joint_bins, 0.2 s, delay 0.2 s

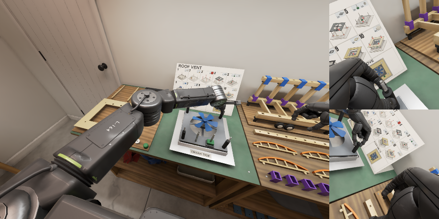R joints 104 78 -92 92 103 -66 -17, 526 -406 228, 0 0 -100, 87 50 -1, 24, tips 13 14 105, 13 65 106, 5 37 62, -8 33 56, -18 32 50. L joints 87 -7 -96 52 66 -46 69, 641 -175 118, -2 -36 -93, -99 13 -3, 4, tips 14 -27 104, 13 -51 106, 6 -37 57, -8 -34 51, -18 -34 45. Torso joints 728. Base. Camera 135 19 543, 71 19 -68, 26 -97 0

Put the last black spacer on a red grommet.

128 128 128 128 128 128 128 77 128 128 128 128 128 128 128 128 128 128 128 128 128 128 128 129 129 129 129 129 127 127 22 128 129 128 128 125 128 128 128 128 128 128 128 128 128 128 128 128 128 128
